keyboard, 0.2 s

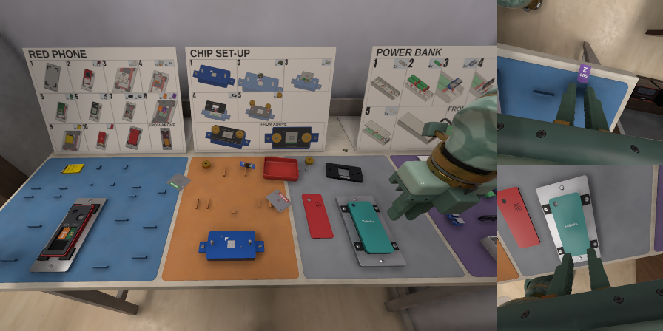R 289 337 186, 0 100 0, 100 0 1, 21. L -558 431 116, 0 100 2, -100 0 0, 13. Base. Head 0 48. Camera 451, 0 74 67, 100 0 0

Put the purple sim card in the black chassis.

L> r2 s7 k5 z4
